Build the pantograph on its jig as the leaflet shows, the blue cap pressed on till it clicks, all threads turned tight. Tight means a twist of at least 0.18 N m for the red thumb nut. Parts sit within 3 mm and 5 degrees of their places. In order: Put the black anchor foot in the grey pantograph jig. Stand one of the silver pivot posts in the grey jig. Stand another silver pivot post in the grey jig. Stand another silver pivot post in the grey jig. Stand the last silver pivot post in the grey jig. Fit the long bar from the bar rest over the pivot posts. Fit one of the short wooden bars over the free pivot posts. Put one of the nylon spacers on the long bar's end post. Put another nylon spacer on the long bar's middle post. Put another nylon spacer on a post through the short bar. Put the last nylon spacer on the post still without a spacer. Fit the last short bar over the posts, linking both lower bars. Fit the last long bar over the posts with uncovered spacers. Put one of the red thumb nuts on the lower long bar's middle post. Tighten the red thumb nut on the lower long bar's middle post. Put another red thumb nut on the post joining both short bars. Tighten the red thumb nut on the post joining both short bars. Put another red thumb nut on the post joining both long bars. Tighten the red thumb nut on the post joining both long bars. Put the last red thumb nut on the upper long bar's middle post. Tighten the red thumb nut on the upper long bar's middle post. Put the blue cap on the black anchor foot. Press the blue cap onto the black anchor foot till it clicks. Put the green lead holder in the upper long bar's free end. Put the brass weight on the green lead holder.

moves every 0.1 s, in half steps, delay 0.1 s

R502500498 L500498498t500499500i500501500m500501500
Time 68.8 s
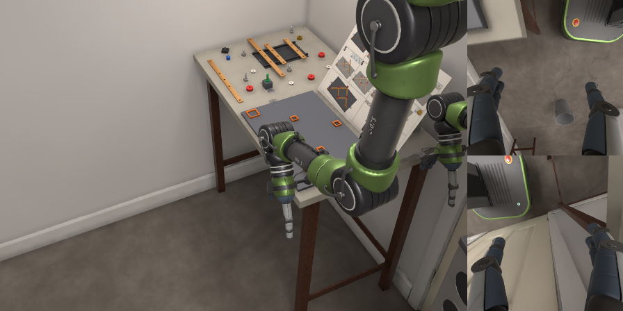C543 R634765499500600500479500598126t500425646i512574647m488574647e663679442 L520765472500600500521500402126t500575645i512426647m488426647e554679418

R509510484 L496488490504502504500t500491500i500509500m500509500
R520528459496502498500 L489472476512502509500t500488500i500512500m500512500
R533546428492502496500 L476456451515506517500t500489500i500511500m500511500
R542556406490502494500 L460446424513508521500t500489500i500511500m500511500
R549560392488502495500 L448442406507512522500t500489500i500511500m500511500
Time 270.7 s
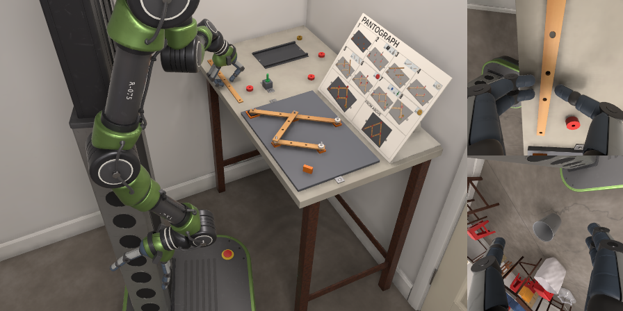C543 R423786439449585485585552500126t500425646i512574647m488574647e428672435 L478765629500600500591500541027t500522629i512478631m488478630e454678542

hold
Lt500496500i500505500m500504500
Lt500495500m500505500
Li500505500
Lt500495500i500505500m500505500
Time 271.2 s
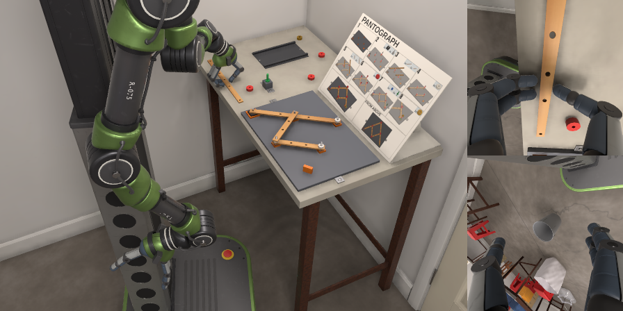C543 R423786439449585485585552500126t500425646i512574647m488574647e428672435 L478765629500600501591500541018t500518629i512482631m488482630e454678542

Lt500495500i500505500m500505500
Lt500495500i500505500m500505500
Lt500495500i500505500m500505500
Lt500499499i500501499m500501499
Lt500498498i500502498m500502498
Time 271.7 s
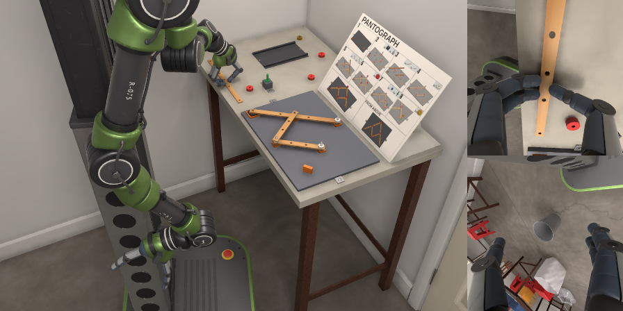C543 R423786439449585485585552500126t500425646i512574647m488574647e428672435 L478765629500600501591500541009t500513630i512487631m488486631e454678542

hold
Lt500497499i500503499m500503499
L500496500t500497499i500504499
L500490500t500496499m500504499
L500478500t500495498i500504498
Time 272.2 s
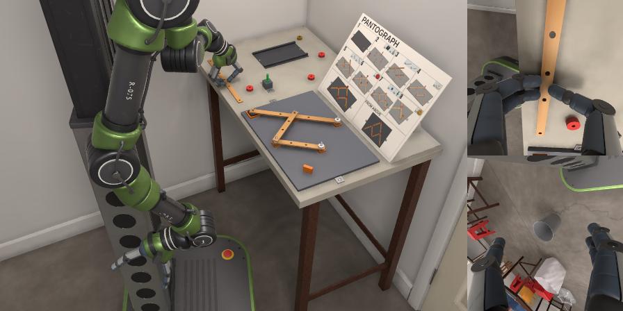C543 R423786439449585485585552500126t500425646i512574647m488574647e428672435 L478765629500600501591500541008t500513629i512487631m488487630e454678541

L500466500i500504498
L500456500
L500452500
L500454500
L500462500
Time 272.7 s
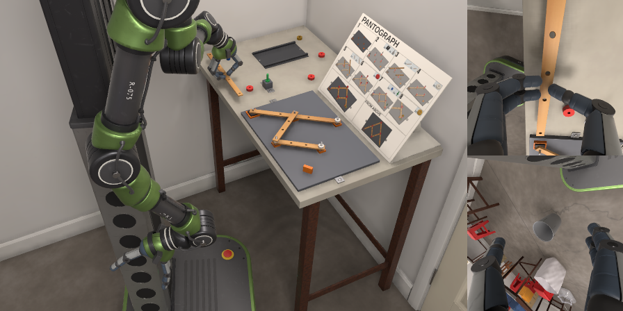C543 R423786439449585485585552500126t500425646i512574647m488574647e428672435 L478756629500600501591500541008t500513629i512487631m488487630e453678539

L500476500
L500488500
hold
hold
hold
L510472494500502500500
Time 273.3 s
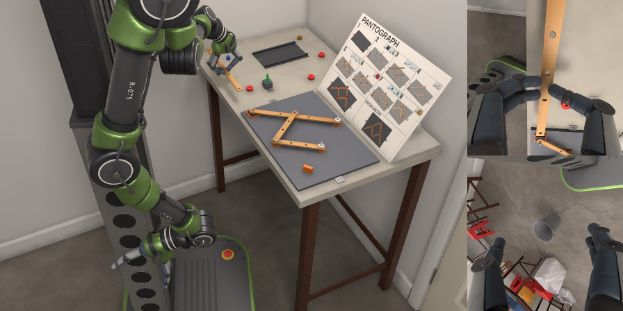C543 R423786439449585485585552500126t500425646i512574647m488574647e428672435 L478753629500600501591500541008t500513629i512487631m488487630e453678538

L525448485500506500500
L560448463500514500500
L595468441500522500500
L619488426498528500500
L625496422500530498500
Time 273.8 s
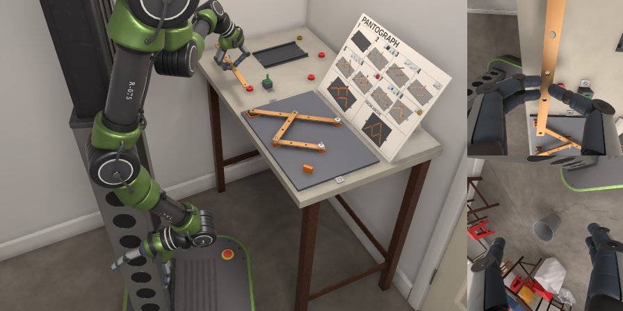C543 R423786439449585485585552500126t500425646i512574647m488574647e428672435 L490745622499600501595500533008t500513629i512487631m488487630e447677534

L624500418500530498500
L624500416500530498500
L620500410498530498500
L616500404498530498500
L607500395498530498500t500494496
